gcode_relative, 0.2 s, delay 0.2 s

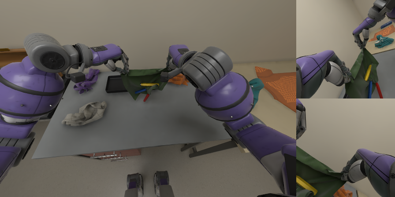R 484 -126 1080, 46 0 -89, 89 0 46, 0, tips 14 39 125, 22 49 125, 4 50 125, -13 47 122. L 478 60 1080, 26 -32 -91, -58 70 -41, 0, tips 15 -39 125, 25 -49 125, 8 -50 125, -10 -43 56. Base. Head -5 55. Camera 142 -6 1342, 57 -5 -82, -9 -100 0

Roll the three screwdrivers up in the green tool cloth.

T1 G91 G1 X-0.1 Y-0.2 Z-0.7 A0.0 B0.2 C0.1 S0.0
